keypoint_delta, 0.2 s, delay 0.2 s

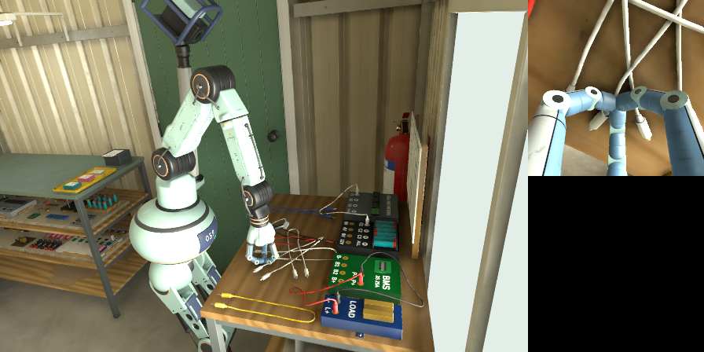R -67 711 961, 0 100 1, -11 1 -99, 0, tips 0 -7 133, 6 3 132, -5 5 132. Base. Camera 711, -4 39 92, 100 9 0

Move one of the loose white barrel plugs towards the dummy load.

R501476498499499499500499499t500505497i494497496m505496496 B500500500
